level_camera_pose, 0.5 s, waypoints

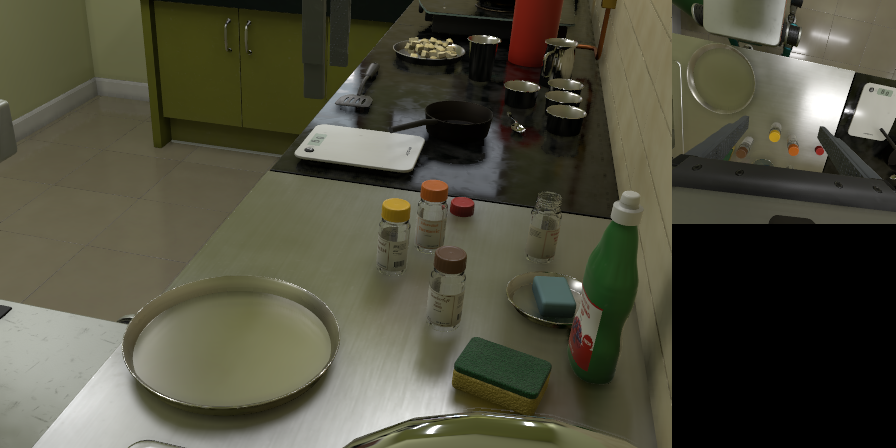R -2 285 927, 1 100 0, 22 0 98, 128. Camera 556, 1 48 88, 100 -3 0
R499571482501600500522500598128

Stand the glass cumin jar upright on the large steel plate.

R522602472510599501489500599088
